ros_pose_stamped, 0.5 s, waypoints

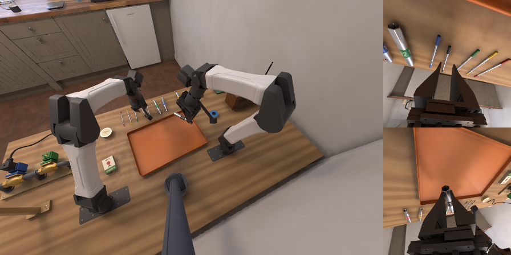R 232 -170 113, 12 39 -92, -47 83 29, 16. L 467 39 34, 43 5 -90, -11 99 0, 26. Camera -98 -28 630, 48 -22 -85, -42 -91 0
right_pose: {position: {x: 0.2324, y: -0.1700, z: 0.1128}, orientation: {x: -0.229, y: 0.951, z: 0.178, w: 0.103}}
right_gripper: {position: 0.0155}
left_pose: {position: {x: 0.4674, y: 0.0386, z: 0.0340}, orientation: {x: -0.056, y: 0.973, z: 0.012, w: 0.224}}
left_gripper: {position: 0.0260}

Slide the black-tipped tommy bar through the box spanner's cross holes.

right_pose: {position: {x: 0.2325, y: -0.1700, z: 0.1128}, orientation: {x: -0.229, y: 0.951, z: 0.178, w: 0.105}}
right_gripper: {position: 0.0055}
left_pose: {position: {x: 0.4743, y: 0.0339, z: 0.0137}, orientation: {x: -0.059, y: 0.972, z: 0.009, w: 0.229}}
